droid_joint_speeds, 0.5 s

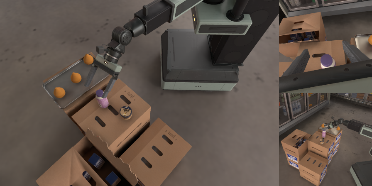R joints -43 124 17 -38 158, 635 612 674, 45 67 -59, 83 -55 1, 90. Torso joints 325. Camera 422 1033 1408, 2 -49 -87, -100 -3 -1

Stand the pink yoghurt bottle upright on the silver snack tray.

[0.00, 0.000, 0.00, -0.01, 0.00, 0.18, -0.100]
